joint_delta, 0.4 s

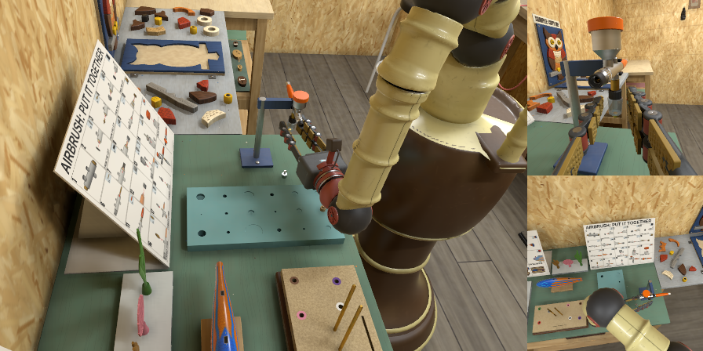R joints -45 40 35 97 -60 94 -6, 434 67 121, 26 -97 0, -97 -26 -1, 34. Torso joints 257. Base. Camera 635 855 713, -13 -72 -68, -99 9 10

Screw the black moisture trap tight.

R631612413320718649426500 B500500500
